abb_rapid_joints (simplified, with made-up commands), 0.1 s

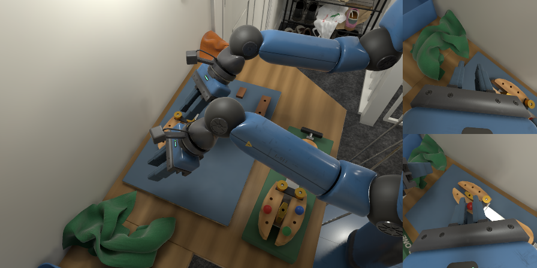R joints -26 12 94 16 -64 159, 572 89 113, 48 51 -71, 72 -69 0, 17. L joints -5 1 107 -26 -70 -144, 570 267 109, 62 36 -70, 51 -86 0, 28. Torso joints 803. Base. Camera 320 488 672, 28 -51 -82, -91 -40 -6
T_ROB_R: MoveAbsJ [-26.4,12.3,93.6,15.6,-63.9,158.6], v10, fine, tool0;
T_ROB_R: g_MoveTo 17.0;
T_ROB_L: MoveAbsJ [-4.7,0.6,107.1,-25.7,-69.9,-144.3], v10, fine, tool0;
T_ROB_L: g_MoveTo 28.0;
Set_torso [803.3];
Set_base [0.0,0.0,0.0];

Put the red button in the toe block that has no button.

T_ROB_R: MoveAbsJ [-27.4,20.2,82.1,16.6,-60.2,156.7], v500, fine, tool0;
T_ROB_R: g_MoveTo 7.0;
Set_base [0.1,0.0,0.0];
